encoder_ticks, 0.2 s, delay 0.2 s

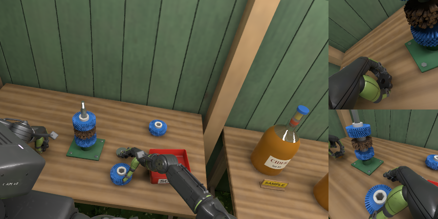R joints 60 75 -75 116 103 -34 18, 418 -186 828, -21 58 -79, 94 34 1, 96, tips 15 -12 123, 21 104 125, 4 106 125, -13 106 122, -28 104 102. L joints 108 40 -126 124 48 -70 110, 453 166 805, 0 0 -100, -98 -22 0, 24, tips 14 -26 124, 26 -66 126, 4 -66 125, -10 -43 56, -22 -42 51. Torso joints 312. Base. Camera -165 -291 1674, 75 -1 -66, 12 -98 15
2730,2896,1197,3362,3222,1666,2255,96,15,-12,123,21,104,125,4,106,125,-13,106,122,-28,104,102,3281,2499,609,3463,2600,1253,3300,24,14,-26,124,26,-66,126,4,-66,125,-10,-43,56,-22,-42,51,312,0,0,2048

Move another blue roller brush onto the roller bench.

2851,2800,1251,3329,3174,1534,2418,96,15,-12,122,21,106,124,4,107,126,-13,107,121,-28,104,102,3281,2499,609,3463,2600,1253,3299,9,14,-47,118,21,-54,123,6,-52,119,-11,-43,55,-21,-41,51,312,0,0,2048
